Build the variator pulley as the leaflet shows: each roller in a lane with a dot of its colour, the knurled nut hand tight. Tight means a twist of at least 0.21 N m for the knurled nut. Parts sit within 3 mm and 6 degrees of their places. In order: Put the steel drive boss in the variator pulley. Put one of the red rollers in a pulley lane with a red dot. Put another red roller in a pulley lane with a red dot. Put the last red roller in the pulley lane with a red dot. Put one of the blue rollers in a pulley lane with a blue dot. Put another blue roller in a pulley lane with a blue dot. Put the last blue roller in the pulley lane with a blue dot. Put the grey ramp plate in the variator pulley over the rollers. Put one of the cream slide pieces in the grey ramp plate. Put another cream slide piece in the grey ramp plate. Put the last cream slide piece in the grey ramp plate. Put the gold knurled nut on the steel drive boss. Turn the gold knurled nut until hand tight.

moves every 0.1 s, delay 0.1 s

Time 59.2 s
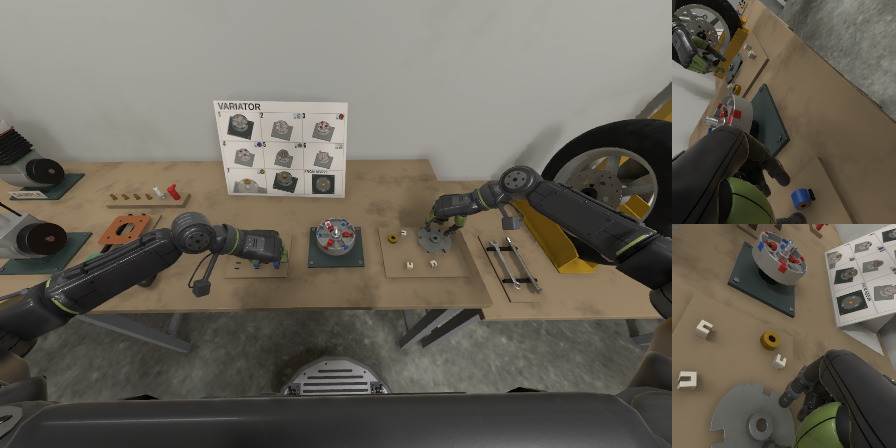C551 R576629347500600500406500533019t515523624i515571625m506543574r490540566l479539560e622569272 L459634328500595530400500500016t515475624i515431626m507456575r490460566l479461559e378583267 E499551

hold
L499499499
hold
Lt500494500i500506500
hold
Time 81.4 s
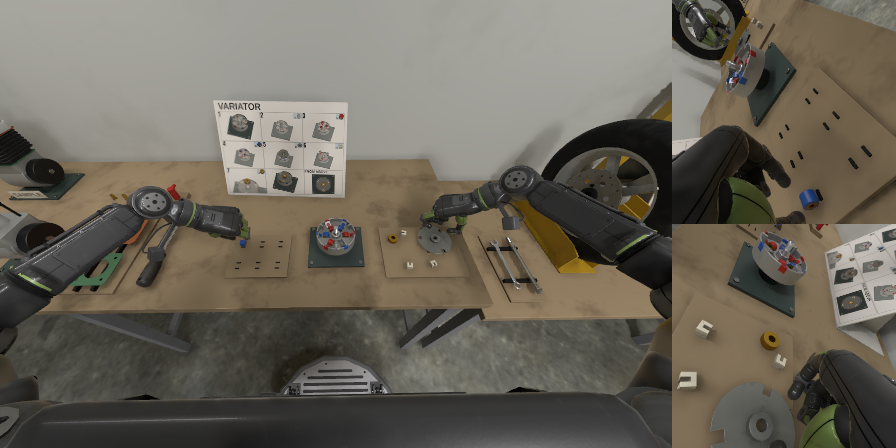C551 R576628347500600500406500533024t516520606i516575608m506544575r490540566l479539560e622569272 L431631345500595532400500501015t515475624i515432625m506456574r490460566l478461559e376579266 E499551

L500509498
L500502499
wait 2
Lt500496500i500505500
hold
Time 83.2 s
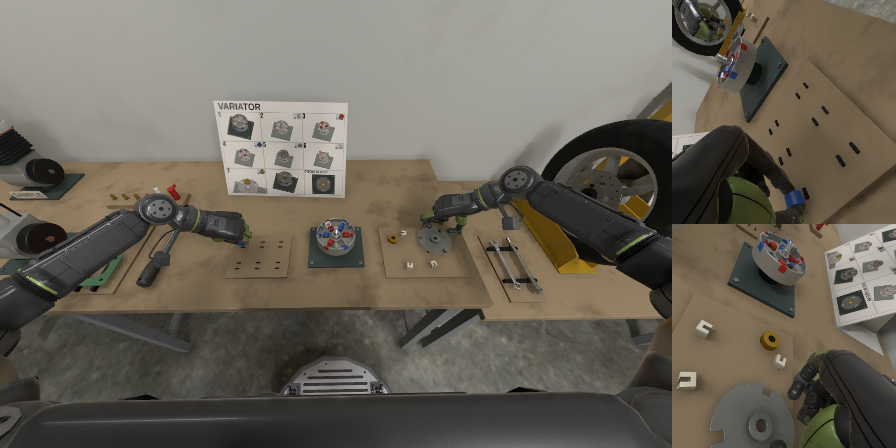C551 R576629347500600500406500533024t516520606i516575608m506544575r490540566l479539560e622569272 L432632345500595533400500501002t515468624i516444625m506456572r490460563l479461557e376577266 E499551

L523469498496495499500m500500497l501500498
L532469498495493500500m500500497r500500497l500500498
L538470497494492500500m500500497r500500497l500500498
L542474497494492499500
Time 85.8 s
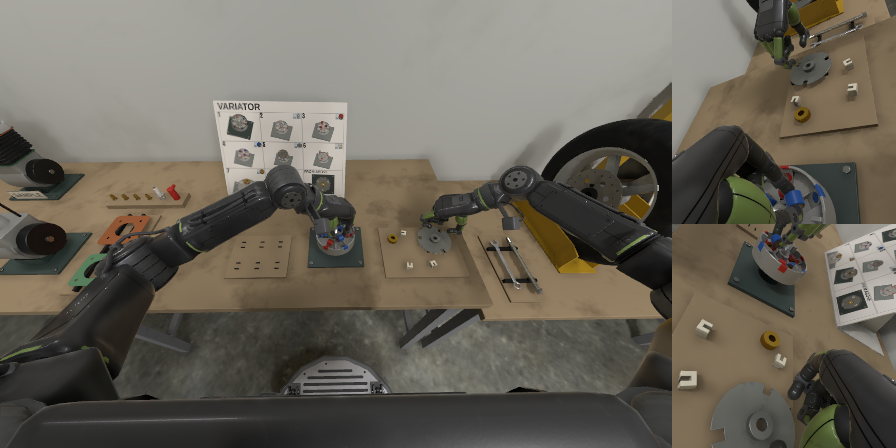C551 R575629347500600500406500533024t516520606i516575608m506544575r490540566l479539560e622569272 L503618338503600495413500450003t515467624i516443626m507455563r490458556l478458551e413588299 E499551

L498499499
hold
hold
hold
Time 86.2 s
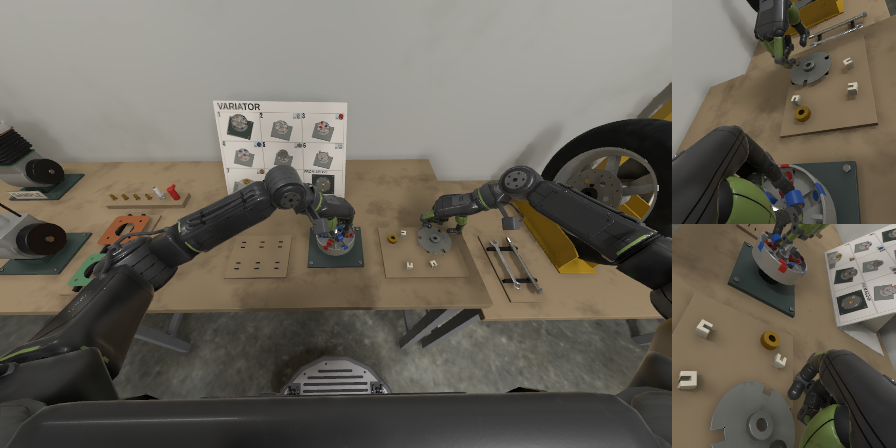C551 R575629347500600500406500533024t516520606i516575608m506544575r490540566l479539560e622569272 L503618338503600496413500450003t515467624i516443626m507455563r490458556l478458551e413588299 E499551

L499499500t502489497i502512496r500499500
L500500500t502490497i502511496
L501501501500499500500t502491498i502510497
L500502501t501492498
L500503500i501509497
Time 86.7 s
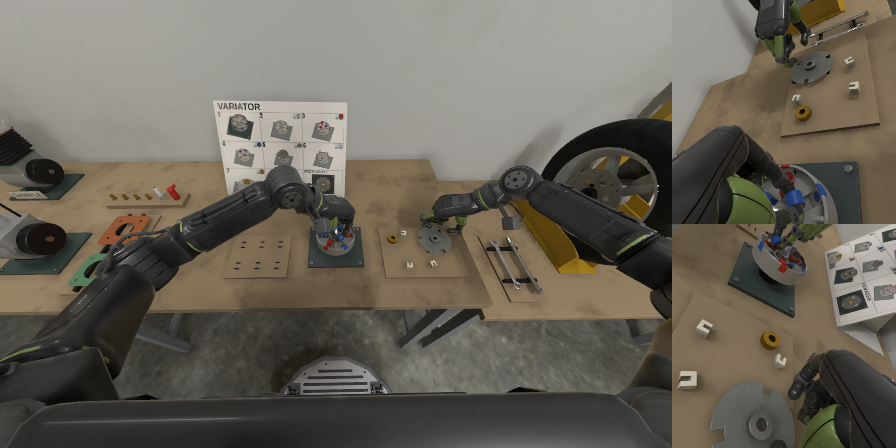C551 R575629347500600500406500533024t516520606i516575608m506544575r490540566l479539560e622569272 L503619339503600495414500449003t516468624i516443626m507455563r490457556l478458551e413588299 E499551

L500504499t501492498i501508497
L499504499
L499504499
L499504499t501493498i501507498m500500501l501501501
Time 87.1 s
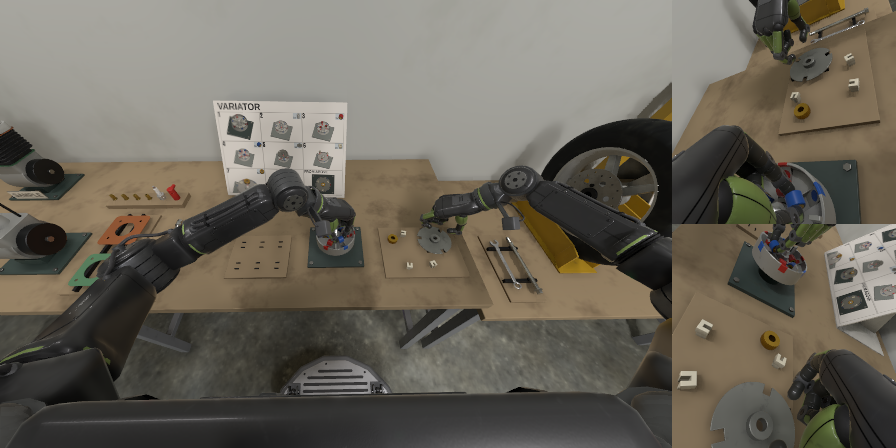C551 R575629347500600500406500533024t516520606i516575608m506544575r490540566l479539560e622569272 L503621339503600495414500449003t516468624i516443626m507455563r490457556l478458551e413589299 E499551

L499504499r500500501
L499503500
hold
hold
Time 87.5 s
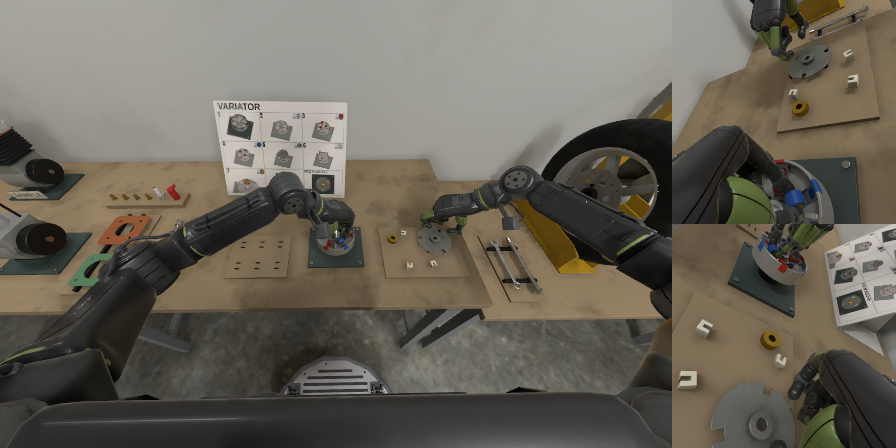C551 R575629347500600500406500533024t516520606i516575608m506544575r490540566l479539560e622569272 L503623339503600495414500449003t516467624i516443626m507455564r490457557l478459552e413590298 E499551

hold
R499506498500502500500 Lt500497499i500504499
R499513496 Lt500499500i500500501
R499515496500502500500 L498495498t500502500i500498500
R499514498 L498489498t500505500i500496499
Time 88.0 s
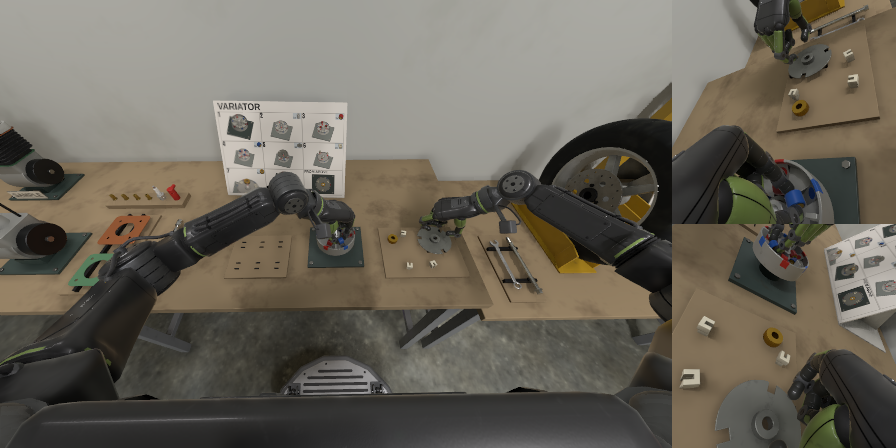C551 R575633346500600500406500535024t516520606i516575608m506544575r490540566l479539560e622571271 L503622339503600495414500449005t516468624i516441627m507455564r490457557l478459552e413590298 E499551

R498512498 L498483499t500507500i499492498m500500502r500500502l500501502
R499510499 L497479499t500505500m500502504r500502503l500501504
R500506499 L485480496503499500500t499500500i499496500m500501503r500501503l500501503
L469484494506498499500t500498500m500502505r500503504l501502503
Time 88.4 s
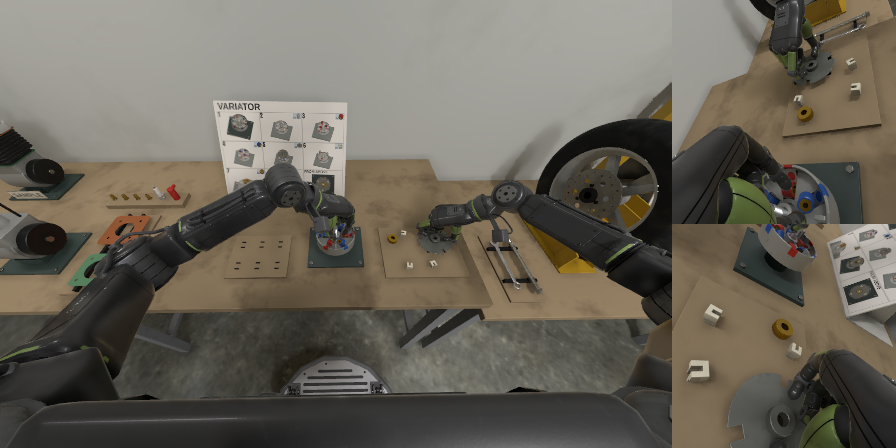C551 R575638346499600500407499536024t516520606i516574607m506544575r490540566l479539560e621573271 L502615339503600496414500449014t515474624i515434625m507456567r490458559l478460554e411586299 E499551

L457489492508498499500i500501500m500502504r500502504l501502503
L452494491509498499500m500502504
R499499499 L451496490509498499500m500500502r500500502
L451496490509498499500m500499502r500500502l500499501
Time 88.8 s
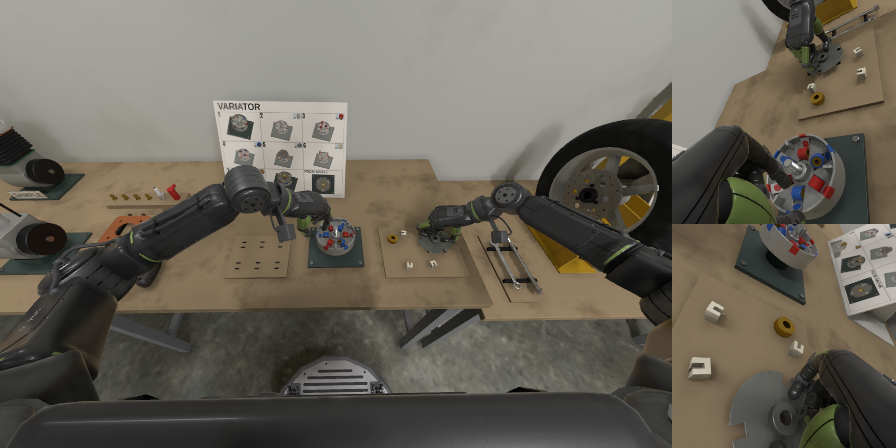C551 R575638346499600500407499536024t516520606i516574607m506544575r490540566l479539560e621573271 L486611337504600507416507447010t515472624i515434625m507459571r490461563l479462557e397585290 E499551

L451495491509498499500
L451495491509498500500r500499502l500499501
L454496491508498500500m499499502l500500501
L460496492507499499500
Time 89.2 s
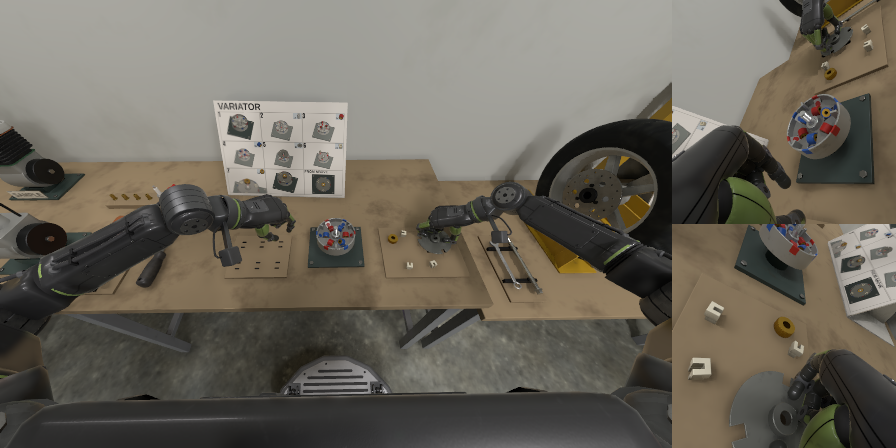C551 R576638346499600500407499536024t516520606i516574607m506544575r490540566l479539560e621573271 L462609333505597523418517446011t515472624i515434625m507458572r490460566l478461559e375575266 E499551

L470497494505499499500
L480498496503499500500m500499501
Ri500501500 L490499498
L497499499501500500500
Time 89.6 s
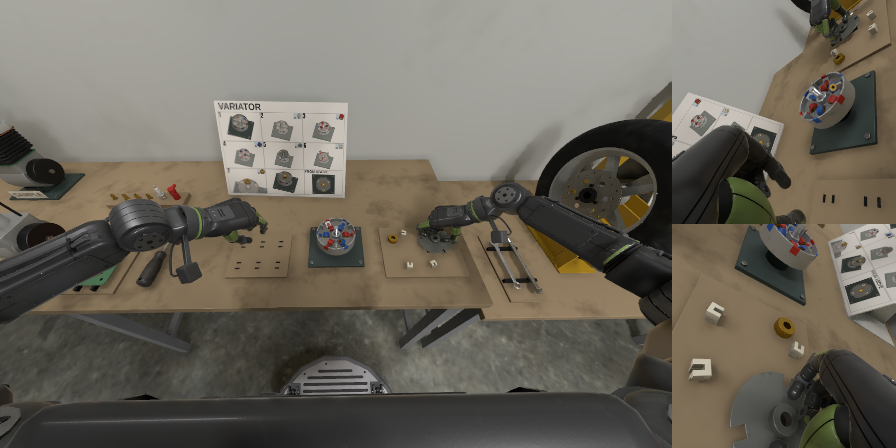C551 R576638346500600500407500536024t516520606i516574608m506544575r490540566l479539560e621573272 L450608332505595530418522446011t515472624i515434625m506457574r490460566l478461559e369568257 E499551

hold
hold
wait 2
Ri500500501 L501499499
L501500499
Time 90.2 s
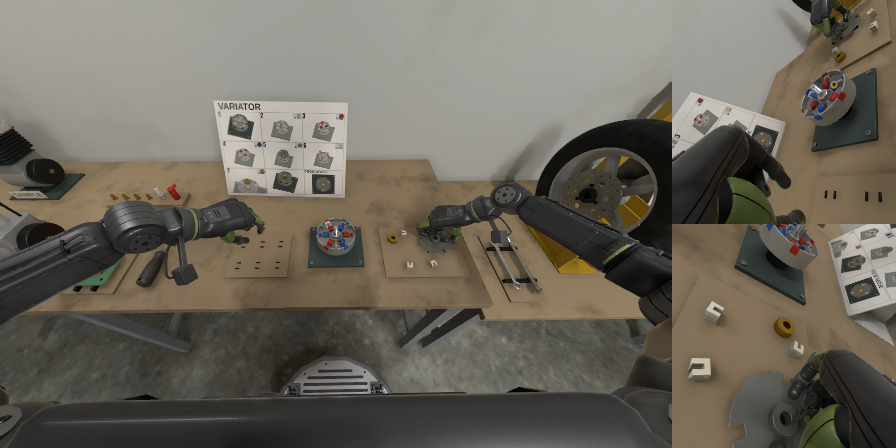C551 R576638346500600500407500536024t516520606i516575607m506544575r490540566l479539560e621573272 L450608332506595531418522447011t515472624i515434625m506456574r490460566l478461559e369568257 E499551

hold
hold
hold
L510500500497500501500t500498500i500502500
L521501502495501502500t500493499i501506499m500500497r500500498l501499498e511516525
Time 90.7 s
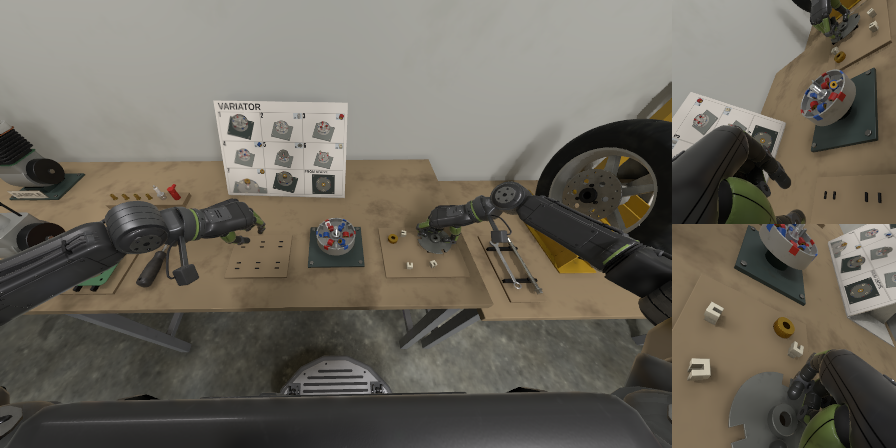C551 R576638346500600500407500536024t516520606i516574608m506544575r490540566l479539560e621573272 L450608332505595530418521446011t515472624i515434625m506456574r490460566l478461559e370569259 E499551

L531502505493501503500t500498500i500502500m500500499r500500499l501500500
L539502507490501503500t500495499i500505499m500500499r500500498l501500499
Ri499501500 L545502508488502503500t500502501i500499501m500500502r500500501l500500501
L547502507488502504500l500500501
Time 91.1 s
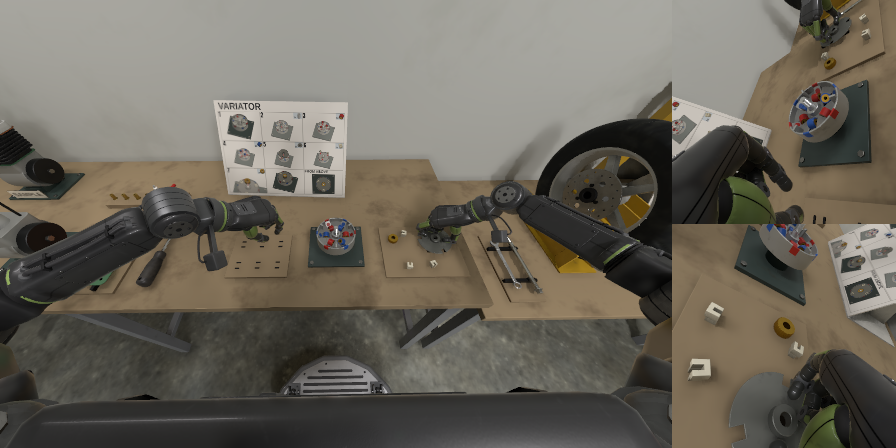C551 R576638346500600500407500536024t516520606i517574608m506544575r490540566l479539560e621573272 L465610334502599517417511446004t515467624i516439625m506457573r490460565l479461558e383579278 E499551

L548502507489502504500i500498501
L547502507489502504500t500501500
L547503507489502504500
L546505507489501504500
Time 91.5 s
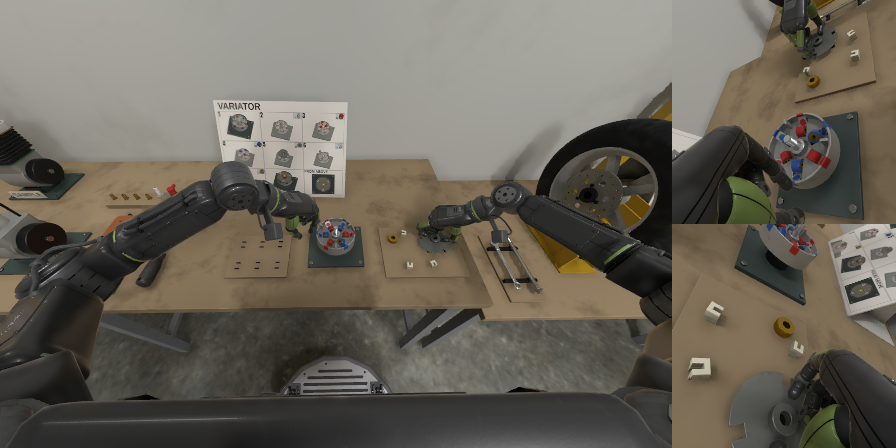C551 R575638346500600500407500536025t516520606i516575608m506544575r490540566l479539560e621573271 L486612336495600499415496448008t515470625i516437626m506456574r490460566l479461559e404583297 E499551

L542507507490501504500
L535508506492501503500
Ri500499500 L521510503495501501500
L507511500498501500500
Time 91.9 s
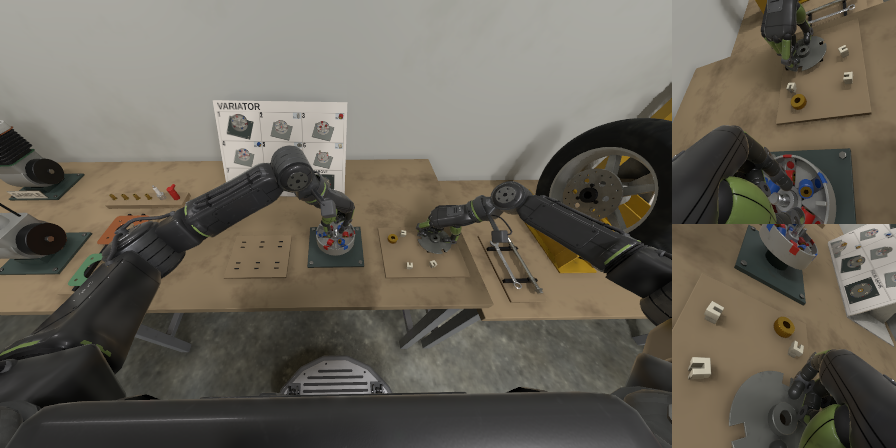C551 R575638346499600500407499536025t516520606i516575608m506544575r490540566l479539560e621573271 L503615339489598485415483451008t515470624i516437626m506456574r490460566l479461559e421583305 E499551

L500507499500500500500
hold
L500499499
hold
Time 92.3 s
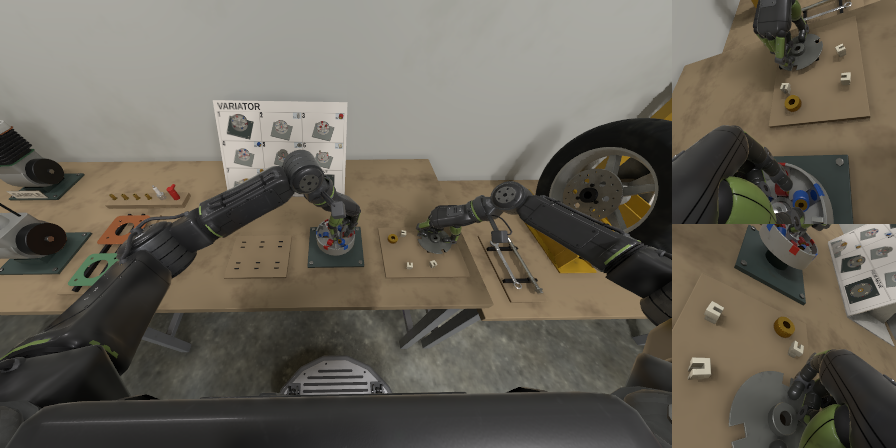C551 R575638346500600500407500536024t516520606i516574607m506544575r490540566l479539560e621573271 L504618339489598484415482451008t515470624i516437626m506456574r490460566l479461559e421584305 E499551

L499499499501500499500
L499501499502500496500
L499502499503500494500
L499503499503500496500
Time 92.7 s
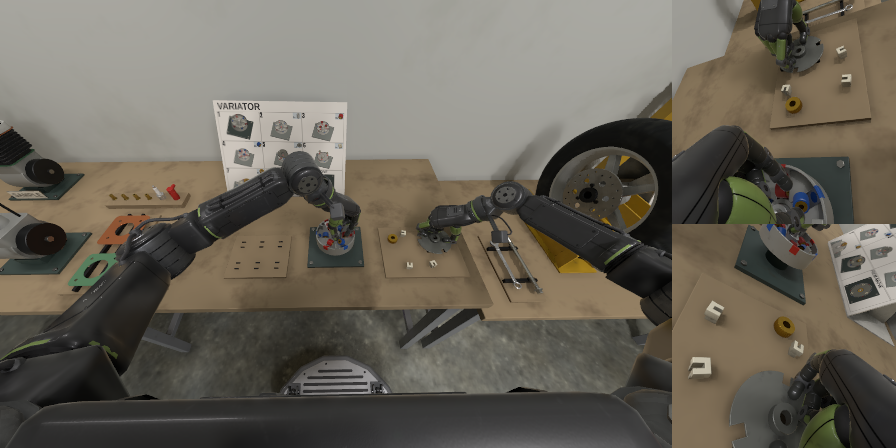C551 R575638346499600500407499536024t516520606i516574607m506544575r490540566l479539560e621573271 L504619339493599485414486451008t515470624i516437626m506456574r490460566l479461559e419586303 E499551

L499505499
L500505499
L500505499
Ri499501501 L499505499
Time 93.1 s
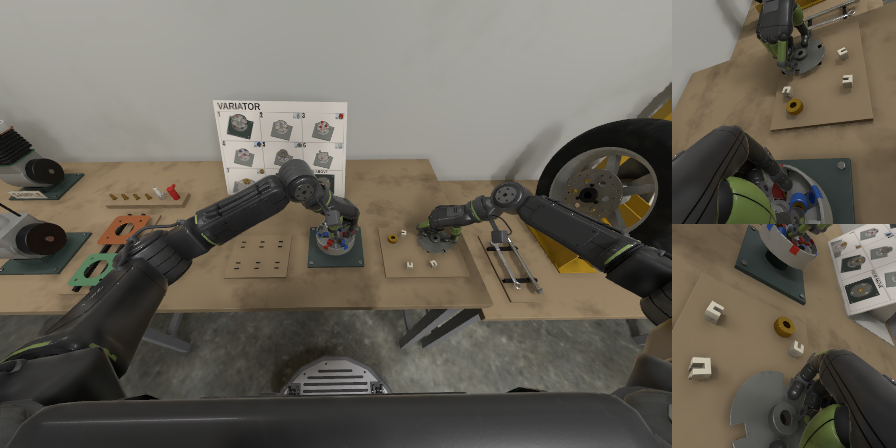C551 R575638346500600500407500536024t516520606i516574607m506544575r490540566l479539560e621573271 L504621339495599487414489451008t515470624i516437626m506456574r490460566l479461559e419587302 E499551

L499504499500500499500
L499502500
hold
Li499499500
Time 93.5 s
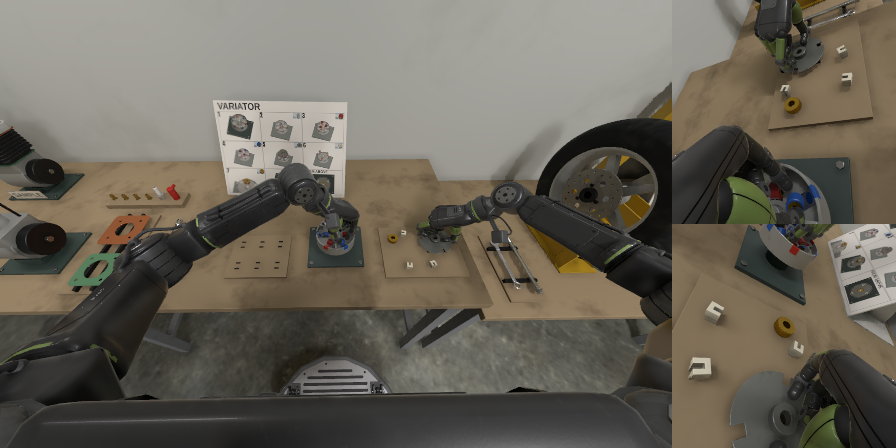C551 R575638346499600500407499536024t516520606i516574608m506544575r490540566l479539560e621573271 L505623339496599487414490451007t515470624i516438626m506456574r490460566l479461559e419588302 E499551

hold
Lt500495500i500505500
hold
Lt500495500i501506500
Lt500500499i501506500
Lt500495499i501504499
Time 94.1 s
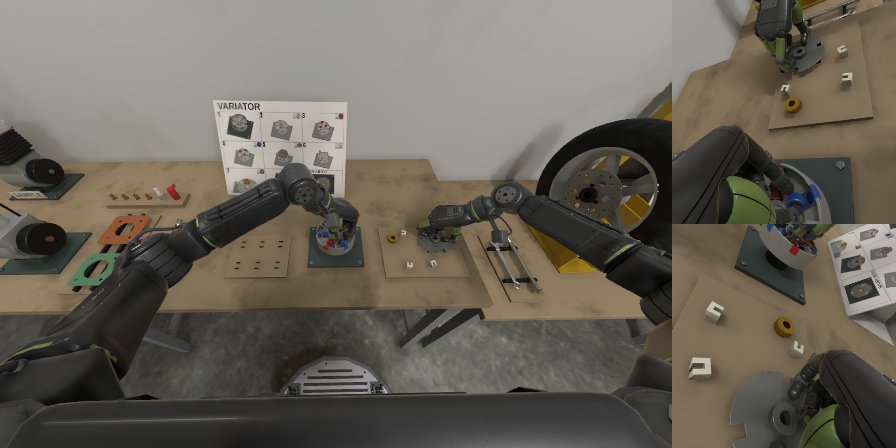C551 R575638346499600500407499536024t516520606i516574608m506544575r490540566l479539560e621573271 L505622339496599487414490451003t515467625i516442626m506456574r490460566l479461559e419588302 E499551

Lt500491497i501507497m500500498r500500498l500500498
Lm500500497r500500497
Lt501490497i501507497m500500497l501500497
Li501506498m500500497r500500497
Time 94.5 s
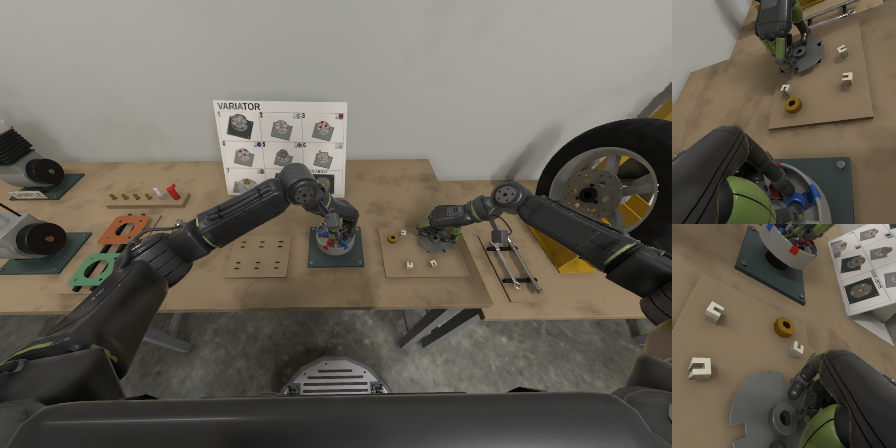C551 R575638346499600500407499536024t516520606i516574608m506544575r490540566l479539560e621573271 L505623339496599487414490451001t515466624i516444625m506456572r490460564l479461558e419588302 E499551

L499500499m500500497r500500497l501499498
Ri500501500
Lm500500497r500499498l500499498
hold
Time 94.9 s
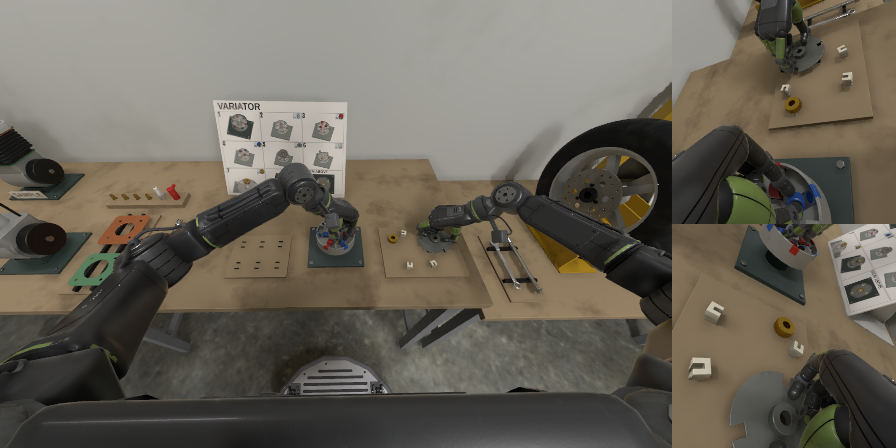C551 R575638346499600500407499536024t516520606i516574607m506544575r490540566l479539560e621573271 L505622339496599487414490451000t515465624i516445625m506456569r490460561l479460555e419588302 E499551

hold
Lr500499499
Ri499501500
L499499498502500498500t501492498
L498499498505500493500
L496499498506500489500
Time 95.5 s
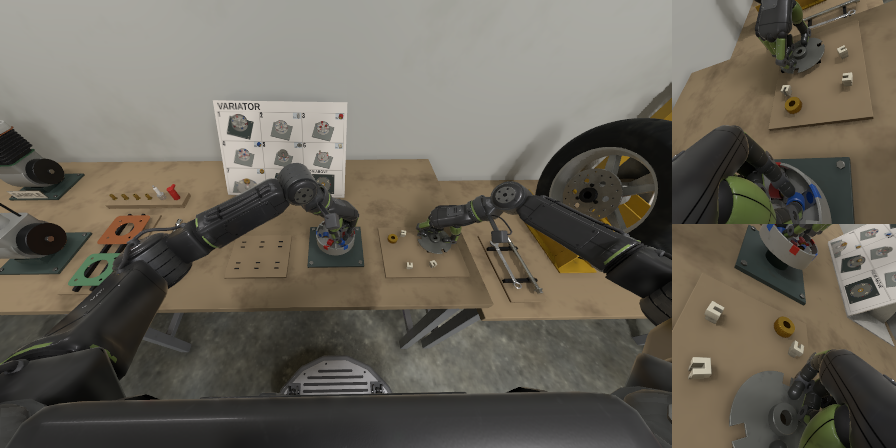C551 R575638346499600500407499536024t516520606i516575607m506544575r490540566l479539560e621573271 L504622339498599489413493450000t515465624i516446625m506456567r490458560l479460554e416589300 E499551

L496499497507500488500
L497500497507500487500
L497500498507500488500e483509482
Ri499501501 L497500498507500488500
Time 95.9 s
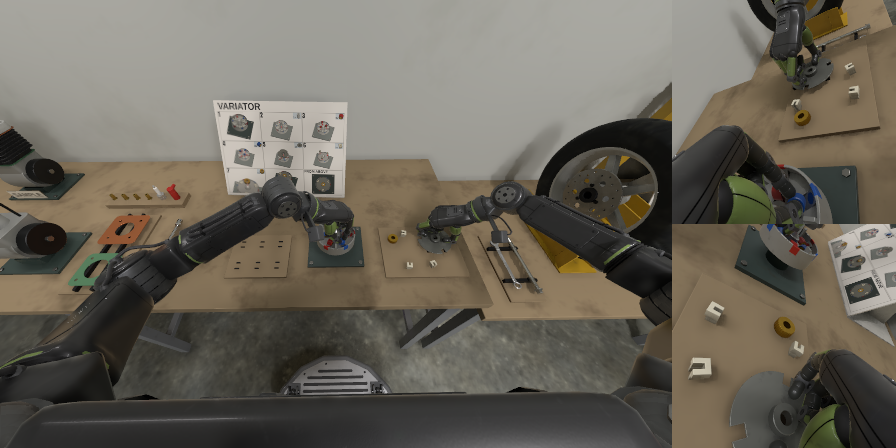C551 R575638346500600500407500536025t516520606i516575607m506544575r490540566l479539560e621573271 L504622339516599499414514451000t516464624i517446625m506456567r490458560l479460554e409594293 E499551

Ri500500501 L497500498507500488500
L497500498507500487500
L497500498507500487500
L497501497507500488500t500494499i501504499
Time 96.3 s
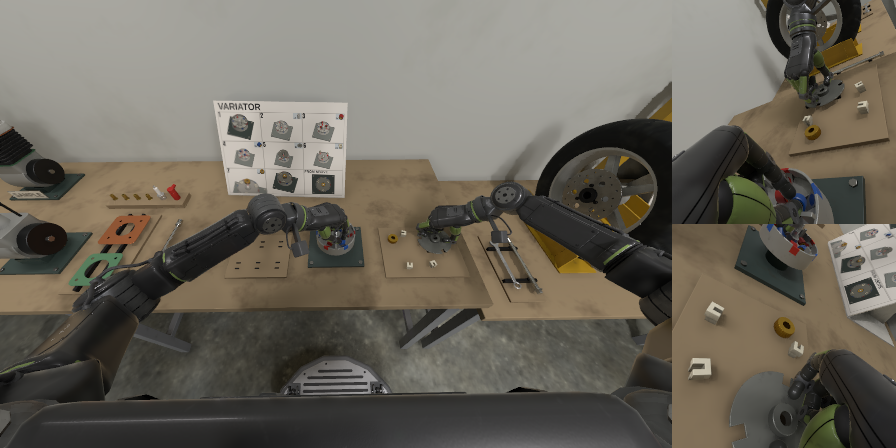C551 R575638346499600500407499536025t516520606i516575608m506544575r490540566l479539560e621573272 L504622339534594509418534454000t516463624i517447624m506456567r490458560l479460554e403598285 E499551

L497501497508500488500
L498501498506500490500
Ri500499500 L499501499
Lt500494498i500505498
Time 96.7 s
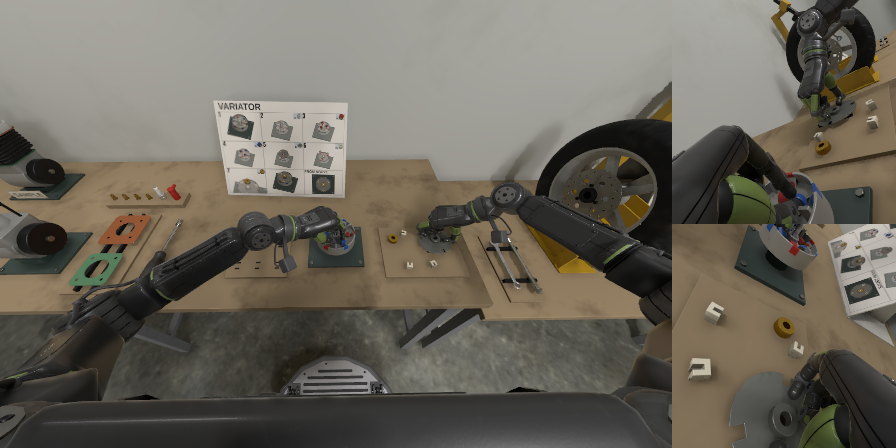C551 R576638346500600500407500536025t516520606i516575608m506544575r490540566l479539560e621573272 L503622338547587517424549457000t516462624i517447625m506456567r490458560l479460554e399600279 E499551

hold
hold
L501499500499500502500t500495498i501504499m500500501r500500501l500500501
L501498500497500505500t499498499i500499500m500500502r500500502l500500502
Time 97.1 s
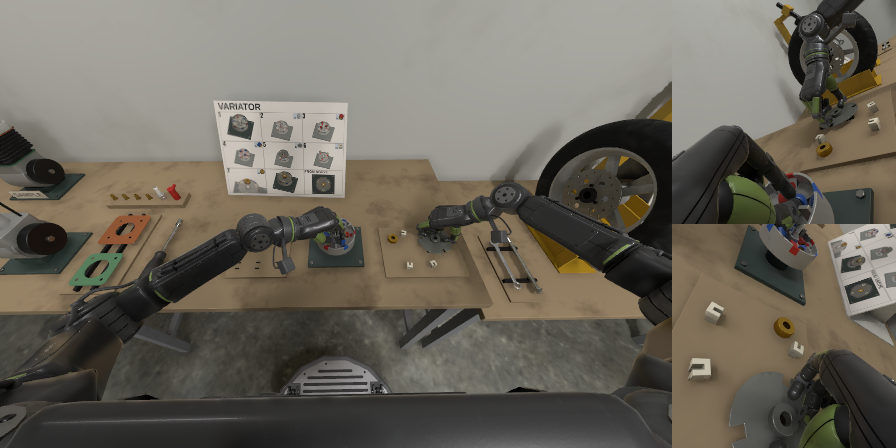C551 R575638346500600500407500536024t516520606i516574608m506544575r490540566l479539560e621573272 L503622338547586517424550457000t516462624i517447624m506456567r490458560l479460554e399600279 E499551

L502497500497500506500t499502501i499495501m500500505r499500504
L501497499497500506500t499504501i499494501m500500505
Ri500501500 L501496499497500506500t499505501i499495501m500500505r500500502l500500502
L501495499496500505500m500500502r500500502
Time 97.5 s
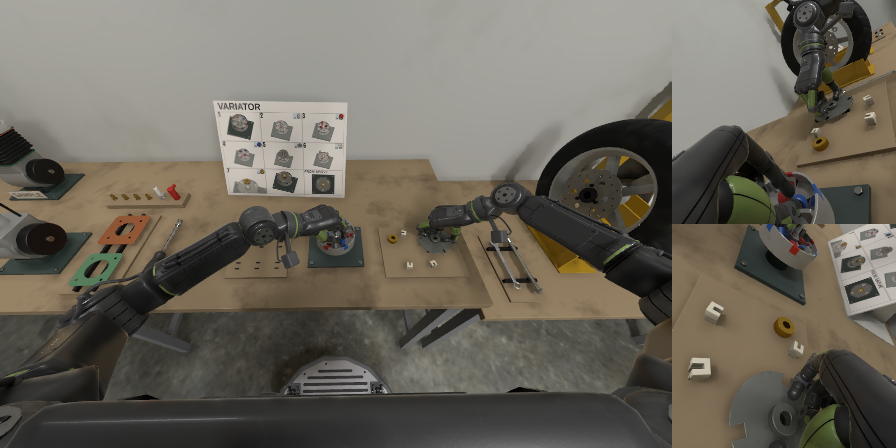C551 R575638346499600500407499536024t516520606i516574608m506544575r490540566l479539560e621573271 L503621338539591512420540455000t515464624i516443625m506456572r490459563l479460556e402599283 E499551

L500496500496500505500t500501500m500500501l500500502
L500496500497500506500
L500496499496500507500r500501501
L500497499496500508500l500501501
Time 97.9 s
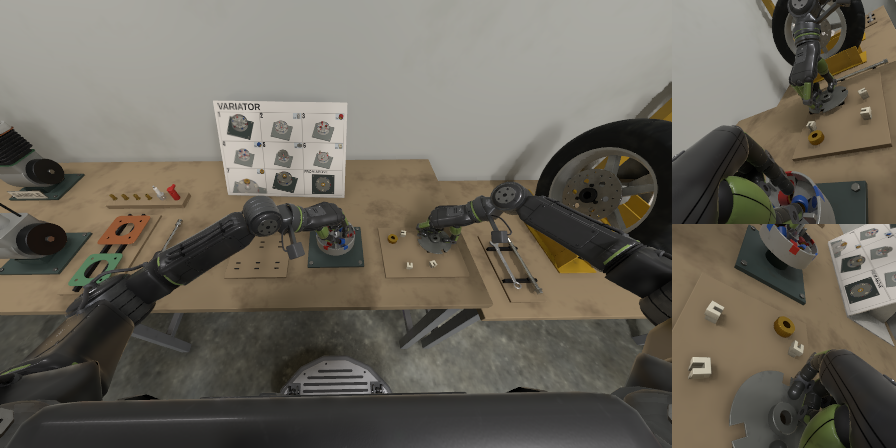C551 R575638346500600500407500536024t516520606i516575607m506544575r490540566l479539560e621573271 L503620338530595507417530453002t515466624i516441626m506456574r490459565l478460558e404596288 E499551

L500497500496500508500r500501501
L501497500495500508500
L501497500495500507500l501500501
L501497500496500506500
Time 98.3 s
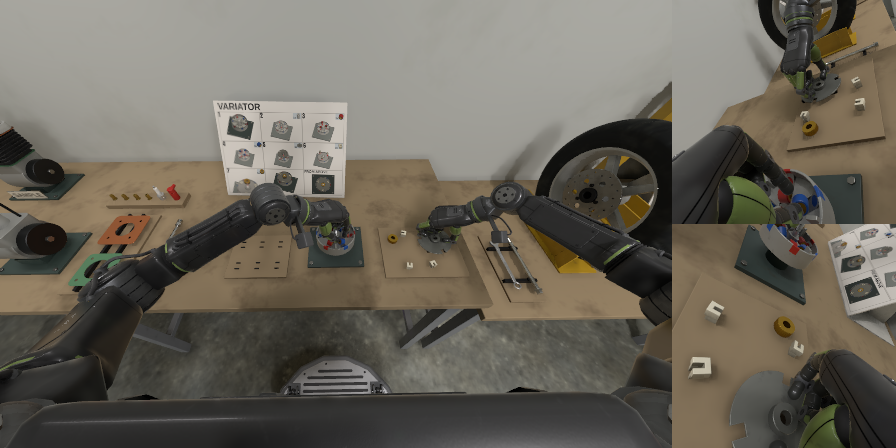C551 R575638346500600500407500536024t516520606i516574607m506544575r490540566l479539560e621573271 L503619338518598500414516451002t515466624i516441626m506456574r490460566l478461559e408593293 E499551

L499498499498500504500
L499499499
L499499499
hold
